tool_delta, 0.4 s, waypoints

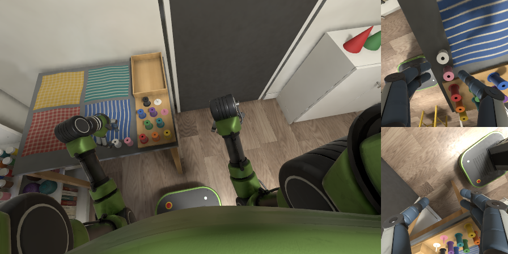R 127 674 354, 0 100 0, -33 0 -94, 60, tips 0 -39 145, 12 38 146, -12 38 146. L -350 707 298, 1 100 1, 24 -1 97, 52, tips 0 35 145, 12 -34 146, -12 -34 147. Base. Camera 808, 0 90 44, 100 0 0

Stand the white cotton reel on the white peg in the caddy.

R500500500500500500501t500499500i500501500m500501500 L511495566501500499501t500500500i500499500m500499500 B500500500
